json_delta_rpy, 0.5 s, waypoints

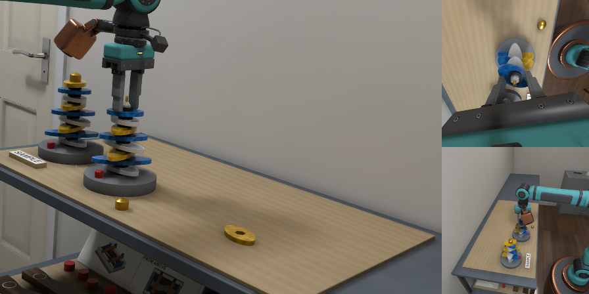R 606 81 182, 0 0 -100, -88 -48 0, 42. Base. Camera 61 -1079 417, 55 80 -23, 84 -54 11

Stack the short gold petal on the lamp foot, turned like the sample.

{"arm": {"position": {"x": 11.5, "y": -35.9, "z": 23.4}, "rotation": {"roll": 0.0, "pitch": 0.1, "yaw": -1.5}, "grip": 0.52}}
